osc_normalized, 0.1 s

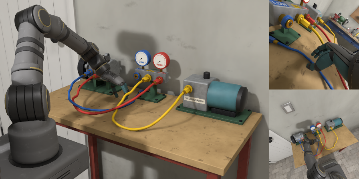R 519 34 43, 21 -3 -98, -5 -100 1, 31, tips 13 18 104, 17 61 106, 3 61 105. Base. Camera -439 -690 513, 77 53 -35, 56 -83 -2

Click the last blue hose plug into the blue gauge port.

[0.007, -0.011, -0.011, -0.001, 0.000, 0.007, 0.24, 0.000, 0.000, 0.000, 0.000, 0.000, 0.000, 0.000, 0.000, 0.000, 0.000, 0.000, 0.000]
